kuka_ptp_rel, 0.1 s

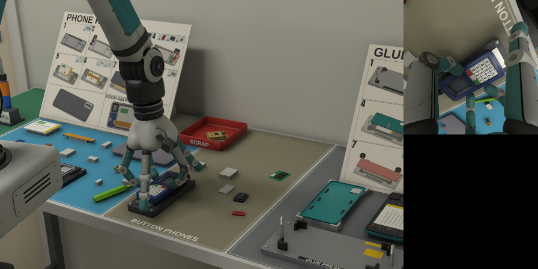R joints 23 23 132 -12 25 -91, 406 -170 30, -2 -9 -100, 19 98 -9, 51, tips 0 -34 135, 99 -32 141, 20 26 135, -20 26 134, -97 -32 142. Torso joints 652. Base. Camera -682 -700 644, 86 34 -39, 35 -93 -4

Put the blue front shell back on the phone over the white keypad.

GRIP(51.9)
SET_ring({ring_x -0.5, ring_y 0.9, ring_z 1.0})
